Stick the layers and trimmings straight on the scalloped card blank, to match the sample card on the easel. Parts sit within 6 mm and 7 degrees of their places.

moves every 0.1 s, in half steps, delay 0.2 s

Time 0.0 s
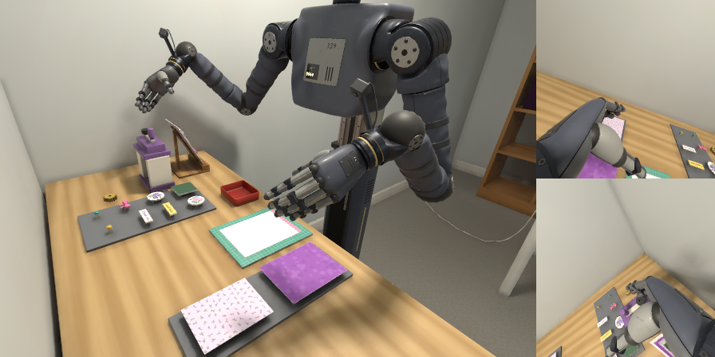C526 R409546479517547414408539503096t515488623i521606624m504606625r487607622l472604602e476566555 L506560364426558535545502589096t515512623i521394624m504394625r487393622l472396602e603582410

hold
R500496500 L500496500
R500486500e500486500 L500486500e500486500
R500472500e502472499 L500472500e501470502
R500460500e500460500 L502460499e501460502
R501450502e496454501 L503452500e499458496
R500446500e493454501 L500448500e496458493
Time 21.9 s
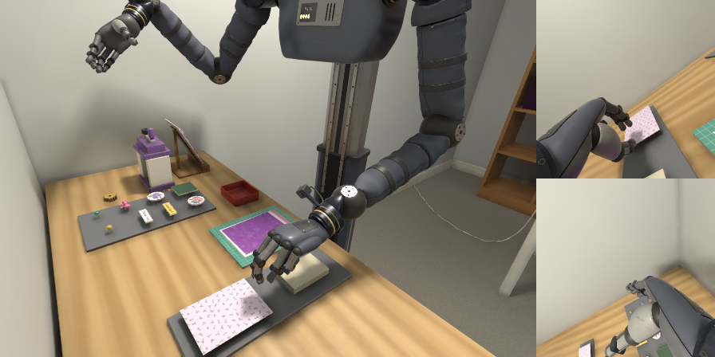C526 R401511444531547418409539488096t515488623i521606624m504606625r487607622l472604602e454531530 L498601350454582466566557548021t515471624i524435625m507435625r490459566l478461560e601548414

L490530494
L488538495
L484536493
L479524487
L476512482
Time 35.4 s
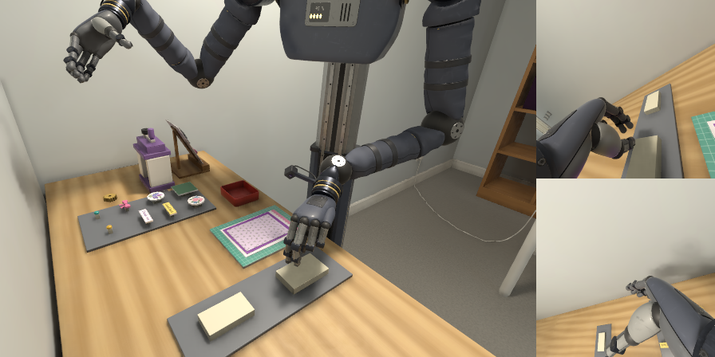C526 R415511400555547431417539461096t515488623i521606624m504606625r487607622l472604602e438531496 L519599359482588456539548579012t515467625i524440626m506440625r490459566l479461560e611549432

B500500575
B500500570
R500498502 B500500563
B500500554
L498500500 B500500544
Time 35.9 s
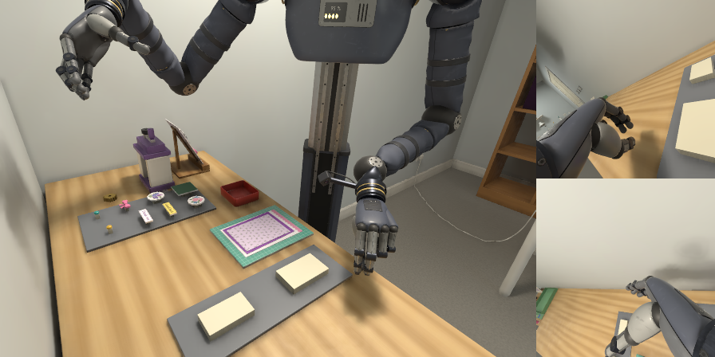C526 R439511367572547449431539439096t515488623i521606624m504606625r487607622l472604602e435531465 L550599356494588453516548587012t515467625i524440626m506440625r490459566l479461560e619549450

R498500502 B501500533
B501500521
R498500502 L498500500 B500500509
R497500504
hold
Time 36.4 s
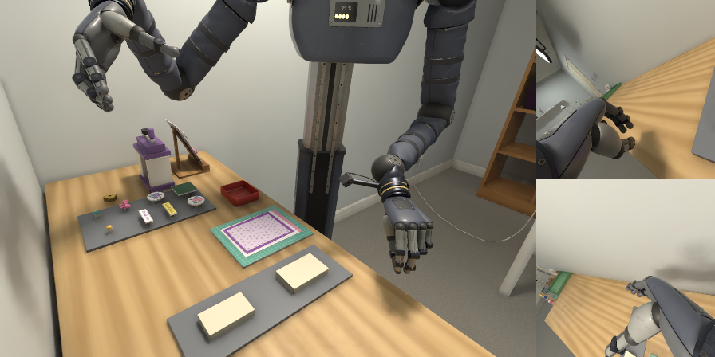C526 R453511353578547459439539431096t515488623i521606624m504606625r487607622l472604602e436531453 L565600357501588452504548588012t515467625i524440626m506440625r490459566l479461560e620549458

hold
L500500500
hold
hold
hold
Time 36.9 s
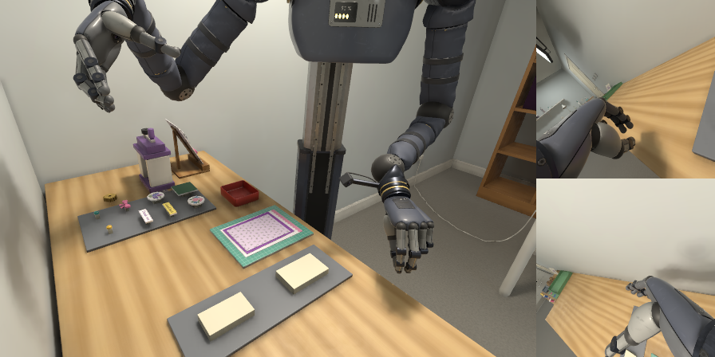C526 R452511354578547458439539431096t515488623i521606624m504606625r487607622l472604602e436531454 L564600357501588452504548588012t515467625i524440626m506440625r490459566l479461560e620550458

E499500
E488500
E465500
E435499
E404498
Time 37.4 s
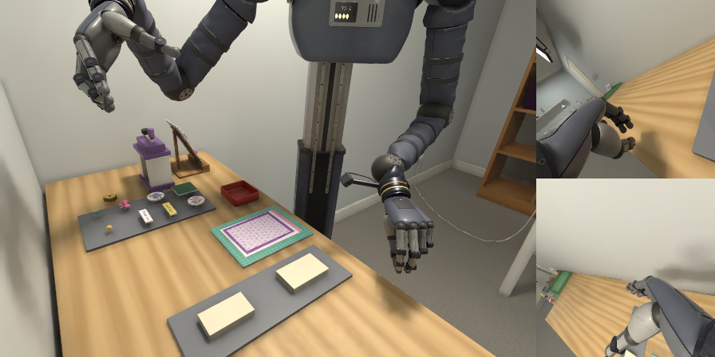C526 R452511354578547458439539431096t515488623i521606624m504606625r487607622l472604602e436531454 L564600357501588452504548588012t515467625i524440626m506440625r490459566l479461560e620549458

E377498
E356498
E343498
E340498
E347498
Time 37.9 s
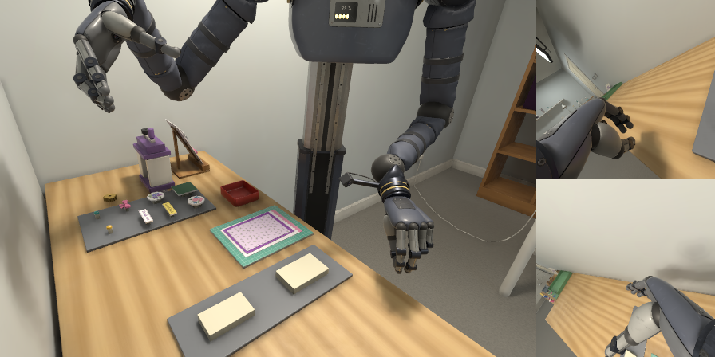C526 R452511354578547458439539431096t515488623i521606624m504606625r487607622l472604602e436531454 L564600357501588452504548588012t515467625i524440626m506440625r490459566l479461560e620549458

E362498
E385498
E414499
E448499
hold
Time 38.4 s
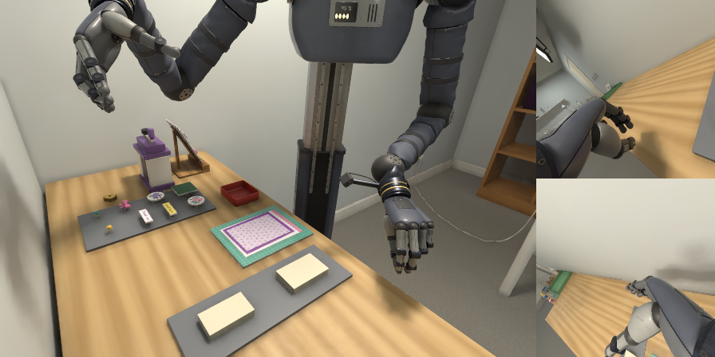C526 R452511354578547458439539431096t515488623i521606624m504606625r487607622l472604602e436531454 L564600357501588452504548588012t515467625i524440626m506440625r490459566l479461560e620549458

hold
hold
hold
hold
hold
